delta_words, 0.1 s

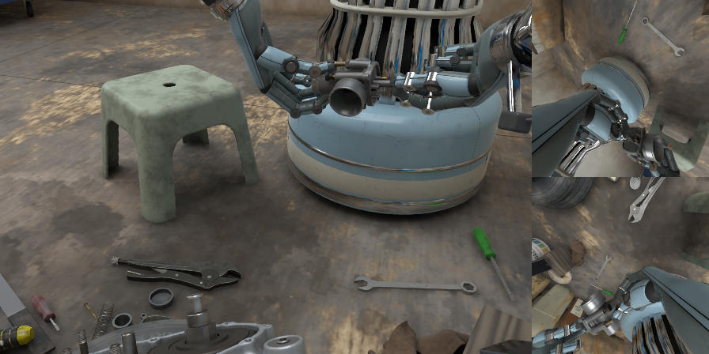R 85 221 647, 98 -1 -18, 4 98 17, 27, tips 15 71 126, 25 116 127, 7 115 127, -11 107 122, -28 110 106. L 186 214 598, -88 12 46, -44 -56 -70, 0, tips 17 -77 125, 25 -89 127, 7 -91 127, -10 -65 58, -22 -62 51. Camera 581, 0 52 86, 100 0 0

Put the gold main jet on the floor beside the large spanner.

R up 1 tipaway 0 close 14t501514497i499483497m500489497r500501500l500500500 L right 3 down 1 near 2 tipaway 3 ccw 1 tipright 2t500499500i500500500m500501500r500500500l501500500
